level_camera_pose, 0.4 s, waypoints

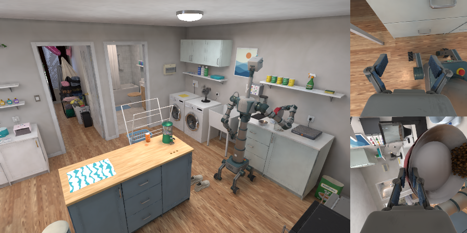R 1541 928 2481, -20 38 90, 5 93 -38, 16. L 1028 1592 2684, 51 81 29, 48 1 -88, 96. Base. Camera 2173, 0 39 92, 100 0 0
R885732870480538590505593462016 L757898921551581529548501412096 B500500500

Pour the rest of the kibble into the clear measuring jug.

R886732868478533592501594467000
